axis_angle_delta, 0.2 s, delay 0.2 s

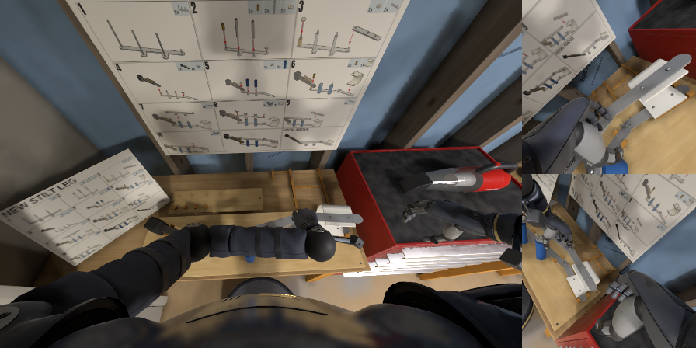R 273 -453 290, -1 9 -100, 91 42 3, 48, tips 15 15 124, 21 78 125, 3 78 125, -13 79 122, -28 81 109. L 330 -171 161, 1 -1 -100, -99 11 -1, 36, tips 15 -12 124, 16 -82 125, 6 -44 74, -10 -40 66, -22 -39 60. Base. Camera 124 -5 777, 59 -2 -80, -4 -100 0

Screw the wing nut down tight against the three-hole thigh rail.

right position: 0.0 0.1 0.0; rotation: -0.99 -0.10 -0.02 0.1; gripper: 4.8; thumb: 0.0 0.0 0.0; index: 0.0 0.0 0.0; little: 0.0 -0.1 0.1
left position: 1.3 2.0 -0.1; rotation: 0.68 0.33 0.66 0.2; gripper: 3.4; thumb: -0.1 0.1 0.0; index: -0.1 0.4 0.0; middle: 0.0 0.0 0.0; ring: 0.0 0.0 0.0; little: 0.0 0.0 0.0
base: 0.0 0.0 0.0
